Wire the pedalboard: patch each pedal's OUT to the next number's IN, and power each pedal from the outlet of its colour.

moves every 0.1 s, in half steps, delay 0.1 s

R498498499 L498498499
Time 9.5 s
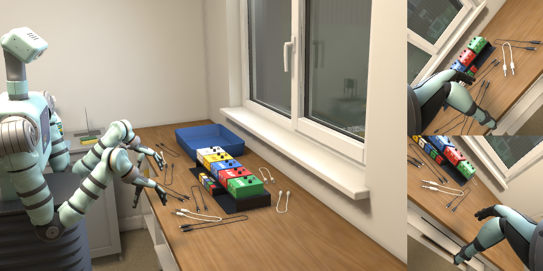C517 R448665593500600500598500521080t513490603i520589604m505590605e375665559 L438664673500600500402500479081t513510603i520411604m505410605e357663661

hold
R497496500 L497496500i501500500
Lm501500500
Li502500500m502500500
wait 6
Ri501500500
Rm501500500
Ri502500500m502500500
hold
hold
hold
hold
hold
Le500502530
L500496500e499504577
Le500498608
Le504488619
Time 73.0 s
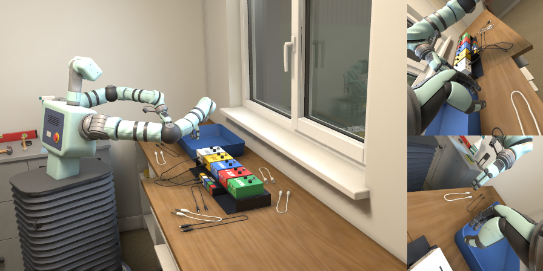C517 R481667789500600500441500581020t513523605i520556606m505556605e457638710 L442666811500600500433500574020t513477604i520444605m506445606e364617856

B491507541
B494505527
B497502513
B502498511
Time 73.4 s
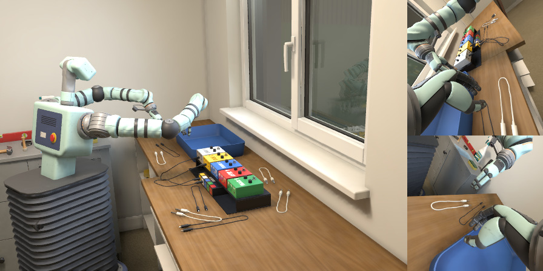C517 R470666806500600500433501574020t513523605i520556606m505556605e456638727 L430666824500600500425500566020t513477604i520444605m506445606e344617860

B508494524
B513490540
B515488549
B514488547
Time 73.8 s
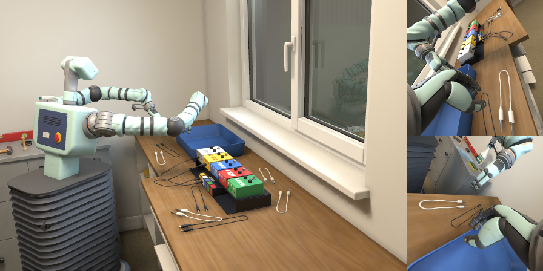C517 R470667820500600500427500568020t513523605i520556606m505556605e461638738 L428666834500600501420499559020t513477604i520444605m506445606e340617862

B511491536
B506495518
hold
hold
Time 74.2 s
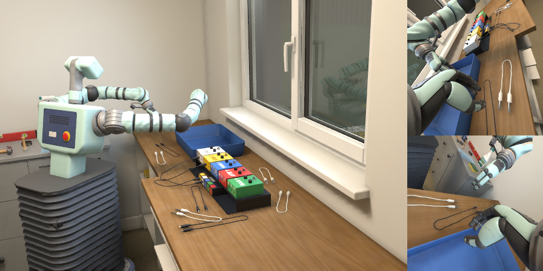C517 R468667834500600500421500561020t513523605i520556606m505556605e467637753 L425667844500600500415500552020t513477604i520444605m506445606e333617865

hold
hold
hold
hold
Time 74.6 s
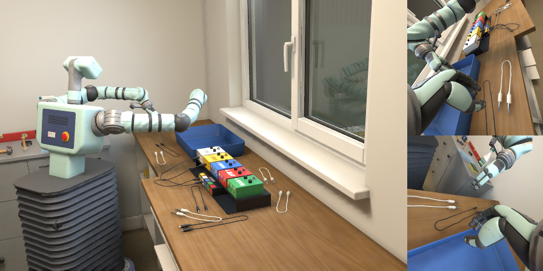C517 R468667833500600500421500561020t513523605i520556606m505556605e467638753 L425666844500600500415499552020t513477604i520444605m506445606e334617865

L497496498
hold
hold
R490498507500488500500 L499498492500488500500
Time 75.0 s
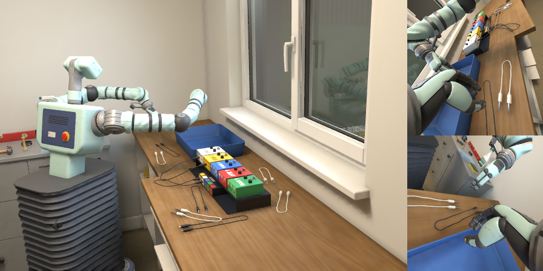C517 R468666833500600500421500561020t513523605i520556606m505556605e467637753 L425666844500600500415499552020t513477604i520444605m506445606e334617865

R478498516500476500500 L503498482500474500500
R469498524500464500500 L505498474500460500500
R464498528500454500500 L507498468500452500500
R462498529501452498500 L508498463500448497500
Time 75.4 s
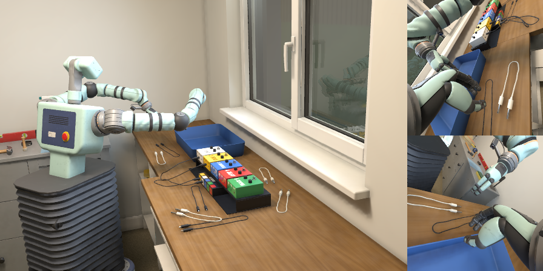C517 R463667837500600500410500543020t513523605i520556606m505556605e465638760 L426667840499600500405499531020t513477604i520444605m506445606e334612864

R464498528501456498500 L509498462500446497500
R471498521500466500500 L508498463500446500500e537432442
R479498514500476500500 L508498466500450500500e536444440
R488496506 L505498474498462499500e528466454
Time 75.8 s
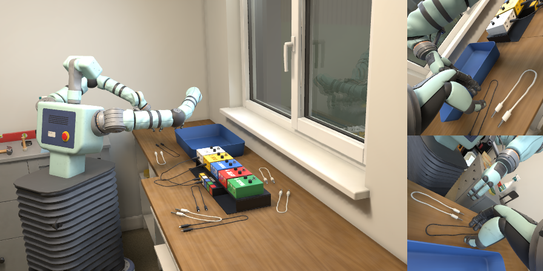C517 R457667843499600500401499514020t513523605i520556606m505556605e460636773 L429667832500600500400500492020t513477604i520444605m506445606e340596854

R494498501 L503500482498472499500
L500498490500484500500
L498496496
hold
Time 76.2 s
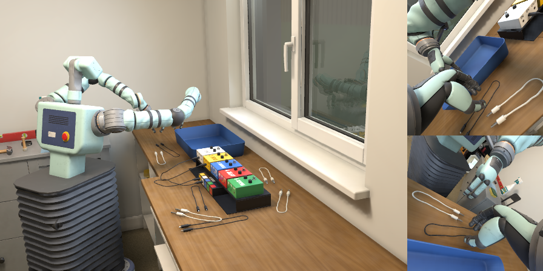C517 R456667844500600500401500512020t513523605i520556606m505556605e459636776 L430668829500600500403500475020t513477604i520444605m506445606e344590846

hold
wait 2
L495520494500502500500
L493546490500504500500
L493566487500504500500
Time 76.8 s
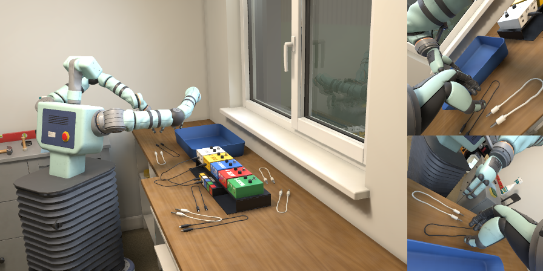C517 R456667844500600500401500512020t513523605i520556606m505556605e459636775 L430671828500600500403500476020t513477604i520444605m506445606e346593846

L491574485500504500500
R496496499500498500500 L491562488498504499500
L493544490498504499500
L494522495501502498500
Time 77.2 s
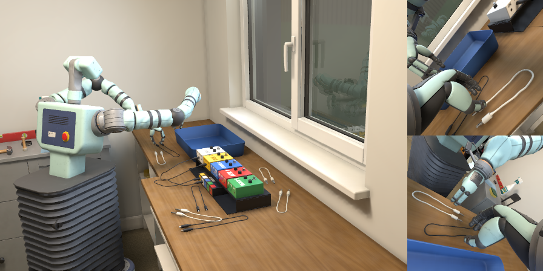C517 R456667844500600500401500511020t513523605i520556606m505556605e459636776 L429684826500600500402500479020t513477604i520444605m506445606e349600847

R497496498
hold
hold
L490510513
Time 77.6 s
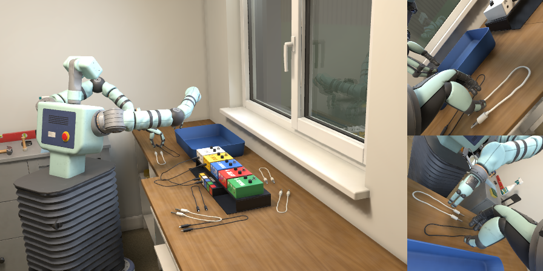C517 R456667844500600500401500511020t513523605i520556606m505556605e459636776 L428687825500600500402500480020t513477604i520444605m506445606e349603847

L482526527
L476536537
L475542539499500502500
L483542525e496534515
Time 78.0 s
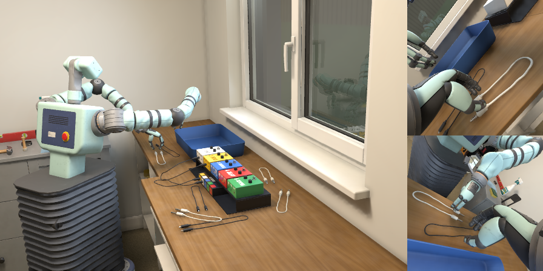C517 R456667844500600500401500511020t513523605i520556606m505556605e459636776 L426693830500600500402500480020t513477604i520444605m506445606e347607851

L491536508e504530505
L491524498e503524502
L490514497
L492506497
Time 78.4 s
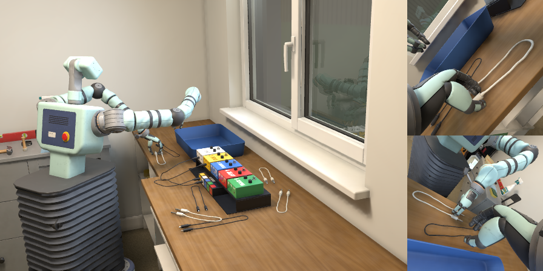C517 R456667844500600500401500511020t513523605i520556606m505556605e459636776 L423701834499600499402499480020t513477604i520444605m506445606e346612854

hold
hold
hold
hold
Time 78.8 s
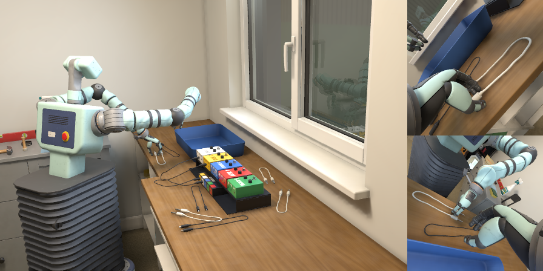C517 R456667844500600500401500511020t513523605i520556606m505556605e459636776 L423702833500600500402499480020t513477604i520444605m506445605e346613854

Lm499499500
Lt500498500i500502500m500503500
Lt500496500i500504500m500505500
Li500504500
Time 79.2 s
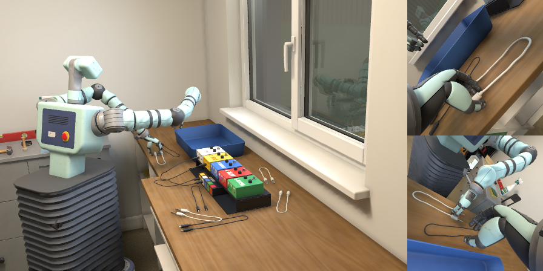C517 R456667844500600500401500511020t513523605i520556606m505556605e459636776 L423702833500600500402499480020t513477604i520445605m505445605e346614854

Lt500496500i500504500m500505500
Lt500496500i500505500m500505500
Lt500501500m500501500
Li500505500
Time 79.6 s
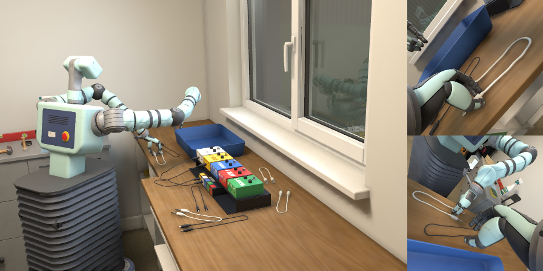C517 R456667844500600500401500511020t513523605i520556606m505556605e459636776 L423702833500600500402499480011t513473605i520450605m506450606e346613854

Li500505500m500499500
Li500505500
Lt500499500m500501500
L496498499t501491498i499503498m499504498
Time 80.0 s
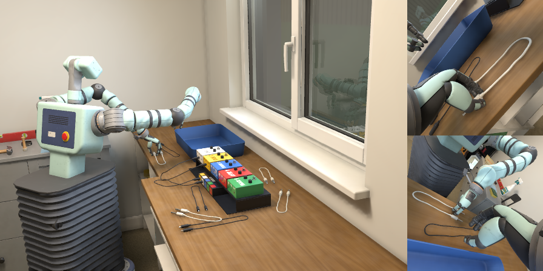C517 R456667844500600500401500511020t513523605i520556606m505556605e459636776 L423702833500600500402499480011t513475604i521454606m506450605e346613854

Lt502484495i498505497m499507497
L496494499t502480493i498507496m499509496
L494474498t502481493i498509496m500509496
R494498498 L488452496
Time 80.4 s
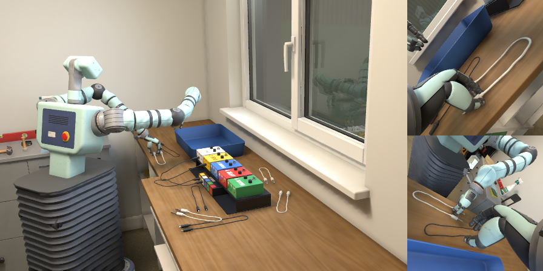C517 R456667844500600500401500511020t513523605i520556606m505556605e459636776 L423702833499600499402499480007t513472604i520454605m505451605e346613854

R481506488500498500500 L463440486
R467518477501494498500 L436436476
R453530469501492498500 L422438470
R441538462500490500500 L423442469e457442510
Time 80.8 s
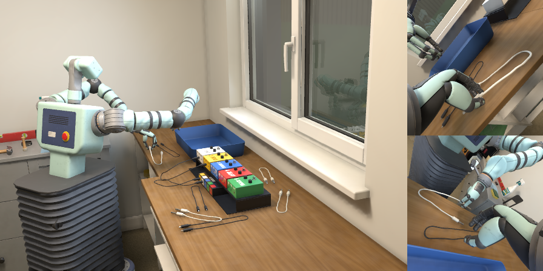C517 R453670841500600500400500509020t513523605i520556606m505556605e460638773 L415691831500600500402500480007t513472604i521455605m506451605e340603857

R436544458499488502500 L438454475
R436546456499488502500 L455466483
R436544458499488502500 L476482492
R442540463499490502500
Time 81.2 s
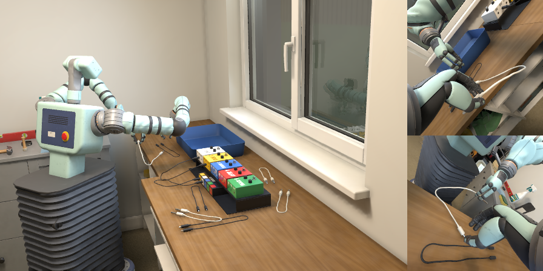C517 R440680833501600500400501501020t513523605i520556606m505556605e462647764 L402681825500600500402500480007t513472604i521455605m506451605e332593858

R455530470500492500500
R467520480500494500500
R483508489 L496496499
hold
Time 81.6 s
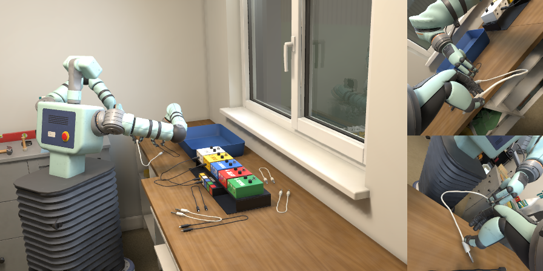C517 R430687826501600500400501495020t513523605i520556606m505556605e461653759 L402680825499600499402499480007t513472604i521455605m506451605e331592858

hold
hold
R497508508500514500500
R495518516500528500500
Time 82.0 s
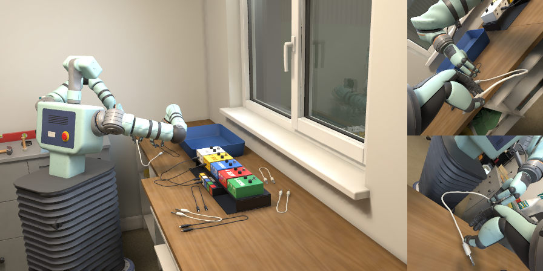C517 R430688826500600500400500496020t513523605i520556606m505556605e461653759 L401680825499600499402499480007t513472604i521455605m506451605e331592858

R493528525500542500500
R495534529500548500500
R496540522500538500500
R496542512500524500500
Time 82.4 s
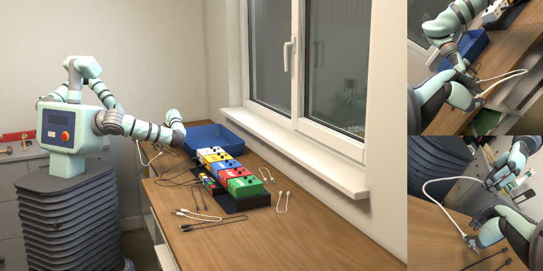C517 R429696832500600499404500528020t513523605i520556606m505556605e459660757 L401680825499600500402499480007t513472604i521455605m506451605e331592858

R498534506501512498500
R497524500
R496510499
hold
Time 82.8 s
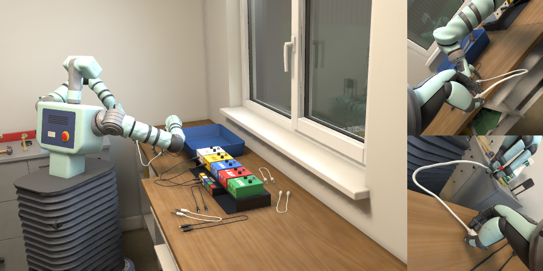C517 R429702833500600500406500534020t513523605i520555606m505556605e458663756 L401680825499600500402499480007t513472604i521455605m506451605e331592858

R498500499500500500500
Ri500501500
Rt500504500i500497500m500497500
Rt500506500i500494500m500495500
Rm500495500
Rt500507500i500493500m500495500
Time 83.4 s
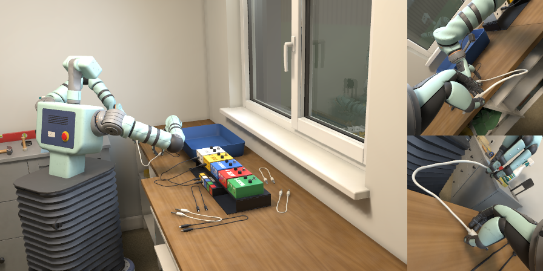C517 R429702833500600500406500534017t513524605i520553606m505554605e457664756 L401680825499600500402499480007t513472604i521455605m506451605e331592858

Rt500507500i500494500m500495500
Rt500507500i500494500m500495500
Rt500505498i500496499m500498499
Rt501514496i499493498m500494498
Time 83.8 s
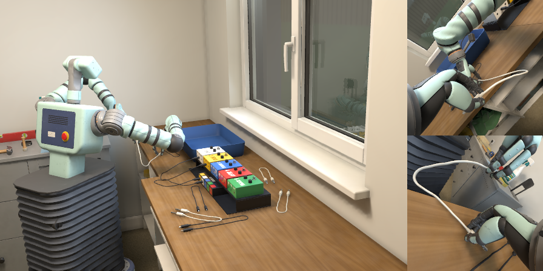C517 R429702833500600500406500534009t512526606i520547606m505549606e458664756 L401680825499600500402499480007t513472604i521455605m506451605e331592858

Rt502521492i498490496m499490495
Rt502526491i497488496m499488495
R497496500
R497476500
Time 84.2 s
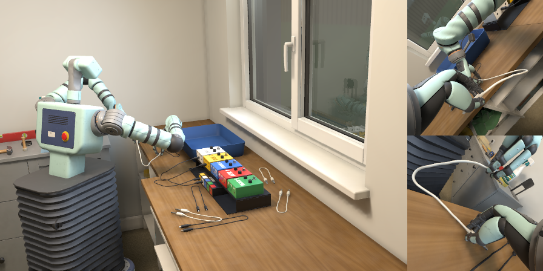C517 R429702833500600500406500534007t512527605i521545606m505548606e458664756 L401680825499600500402499480007t513472604i521455605m506451605e331592858

R498450499i496489495 L498492499
R497422498 L497470498
R497402498 L495450504501502498500
R494392495e519450512 L488444531501506498500
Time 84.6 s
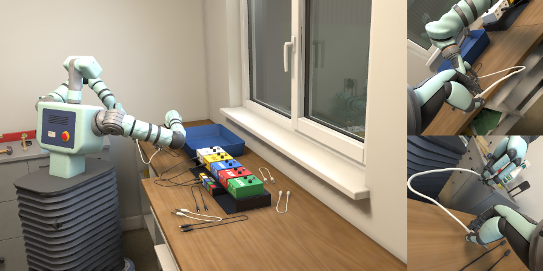C517 R429693833500600500406500534006t512528606i520545606m506549606e460658756 L402678825499600500402499480007t513472604i521455605m506451605e330590857

R489392489499502502500 L481450564500508500500
R483396479499506502500 L475466584500512500500
R478398470500508500500 L476480590501512498500e443492519
R472404461500508500500 L479488573501510498500
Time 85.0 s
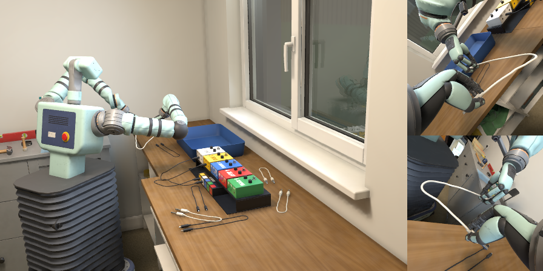C517 R427670830500600500407500536006t512528606i520545606m506549606e464646757 L398668837500600500401500486007t513472604i521455605m506451605e318584860

R470414457499508502500 L485490549500508500500
R475432463499508502500 L492494524
R482452474
R490474487
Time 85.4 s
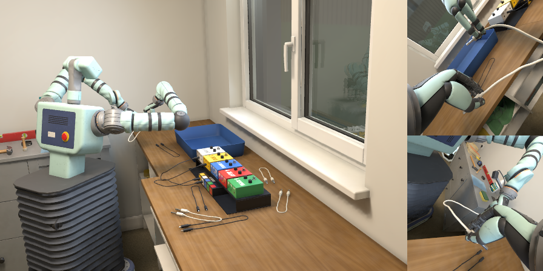C517 R422651822500600500409500542006t512528606i520545606m506549606e467634752 L395666849500600500400500492007t513472604i521455605m506451605e311583861

hold
hold
R498498499500502500500
hold
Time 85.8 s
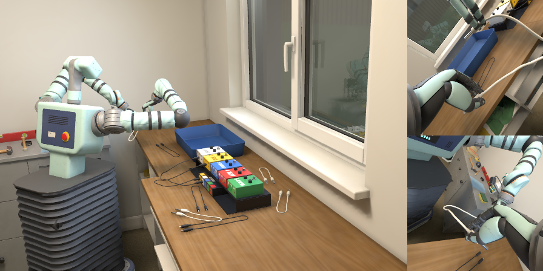C517 R421649821500600500409500542006t512528606i520545606m506549606e468632751 L396666849500600500400500492007t513472604i521455605m506451605e311583861

hold
hold
hold
B499499496
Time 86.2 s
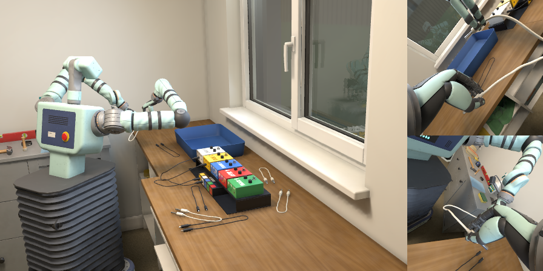C517 R421649821500600500410500543006t512528606i520545606m506549606e468632751 L395666849500600500400500492007t513472604i521455605m506451605e311583861

B495496485
B489493470
B483490456
B479487445
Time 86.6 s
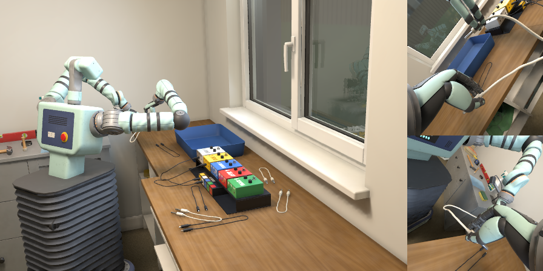C517 R425649812500600499413500548006t512528606i520545606m506549606e468632742 L402667842500600499400500498007t513472604i521455605m506451605e317583859

L498496493 B476485436
B475484431
B475484431
B476485435
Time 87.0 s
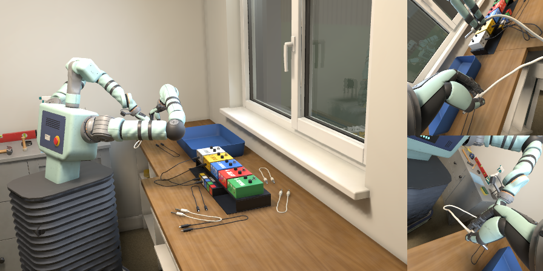C517 R437649774500600500425500567006t512528606i520545606m506549606e461632694 L420666808500600500402500520007t513472604i521455605m506451605e343583844

B478487442
B482490453
B488492467
B494495482
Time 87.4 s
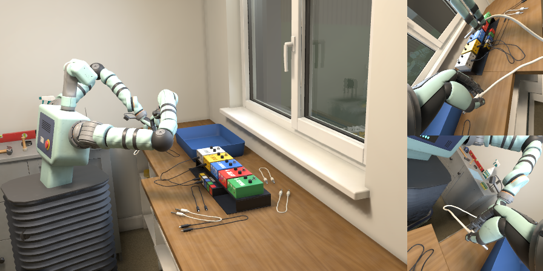C517 R438648748500600500436500577006t512528606i520545606m506549606e452632666 L427666785500600500406500534007t513472604i521455605m506451605e356583832

B500496490
B507489482
B513478466
B518468451
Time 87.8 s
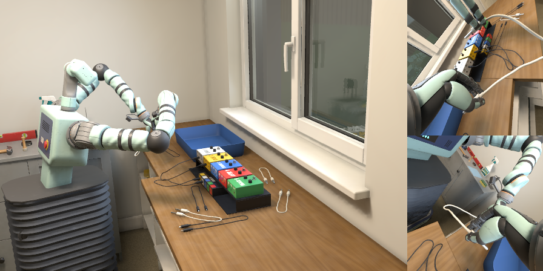C517 R442648743500600499440501580006t512528606i520545606m506549606e452632660 L433666780501600499408501539007t513472604i521455605m506451605e362583829

B521462442
B521461441
B519466448
R488492506 L489494504500500497500 B514474460
